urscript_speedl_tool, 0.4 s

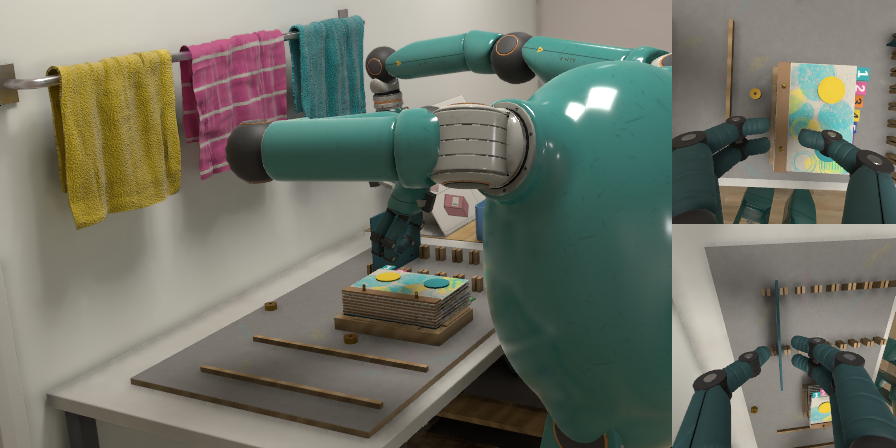R 94 456 2004, 7 100 -5, 83 -8 -55, 23, tips 0 -24 146, 12 16 147, -12 16 147. L 62 502 1627, -29 94 17, 54 1 84, 27, tips 0 23 130, 12 -21 131, -12 -21 131. Base. Camera 655, -2 26 97, 100 7 0

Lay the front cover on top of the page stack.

speedl(in_tool([0.005, -0.003, 0.001, 0.00, 0.01, 0.03]), a=5) # right
rq_move(230) # right
set_thumb([0.000, 0.007, -0.002]) # right
set_index([0.000, -0.003, -0.001]) # right
set_middle([0.000, -0.003, -0.001]) # right
speedl(in_tool([0.000, 0.000, 0.000, 0.00, 0.00, 0.00]), a=5) # left
rq_move(201) # left
set_thumb([0.000, 0.000, 0.000]) # left
set_index([0.000, 0.000, 0.000]) # left
set_middle([0.000, 0.000, 0.000]) # left
set_base([0.000, 0.000, 0.000])
